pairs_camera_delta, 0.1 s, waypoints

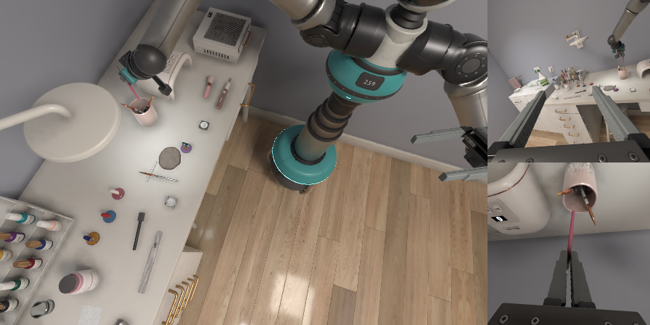R -357 -259 706, -63 -10 77, -54 76 -35, 5. L 359 -12 442, -99 13 -3, -12 -78 61, 80. Camera 785, 5 -36 -93

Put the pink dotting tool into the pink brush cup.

R: position x=-4 y=-4 z=+4 rotation rx=+0.2 ry=-0.1 rz=+0.0 grip=-1 | L: position x=+0 y=+0 z=+0
